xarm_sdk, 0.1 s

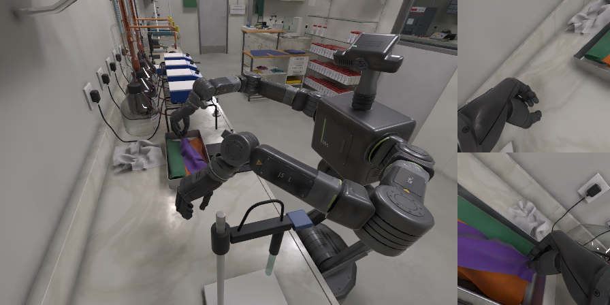R 648 -284 60, 4 0 -100, 100 0 4, 0, tips 16 37 126, 21 53 126, 3 49 127, -12 47 122, -28 49 109. L 645 159 92, 1 -1 -100, -99 17 -1, 15, tips 15 -32 124, 21 -62 125, 4 -62 125, -13 -63 122, -27 -65 110. Base. Camera 675 561 547, -23 -79 -57, -96 26 2
right.set_servo_cartesian([648.2, -284.2, 59.6, 178.0, 0.1, 90.3])
right.set_gripper_position(0)
right.move_thumb(15.7, 36.9, 125.7)
right.move_index(21.2, 52.7, 126.2)
right.move_middle(3.5, 49.5, 126.7)
right.move_ring(-12.5, 47.2, 121.6)
right.move_little(-27.9, 48.9, 109.3)
left.set_servo_cartesian([644.7, 158.7, 92.1, -179.2, -0.2, -99.7])
left.set_gripper_position(137)
left.move_thumb(14.9, -31.5, 124.2)
left.move_index(20.8, -61.9, 125.0)
left.move_middle(4.0, -62.1, 125.1)
left.move_ring(-12.8, -62.9, 121.6)
left.move_little(-27.2, -65.2, 109.5)
base.move(0.0, 0.0, 0.0)

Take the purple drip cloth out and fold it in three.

right.set_servo_cartesian([646.0, -279.2, 71.1, 178.5, 0.3, 90.3])
right.move_thumb(16.2, 54.0, 120.0)
right.move_index(20.3, 43.8, 123.0)
right.move_middle(4.3, 43.4, 123.6)
right.move_ring(-12.5, 47.9, 121.6)
right.move_little(-27.8, 49.7, 109.3)
left.set_servo_cartesian([644.4, 158.7, 92.4, -179.2, -0.3, -99.7])
left.move_thumb(15.1, -31.3, 123.9)
left.move_index(20.9, -62.3, 125.0)
left.move_middle(3.9, -62.4, 125.1)
left.move_little(-27.1, -65.2, 109.5)
base.move(-0.1, 0.0, 0.0)
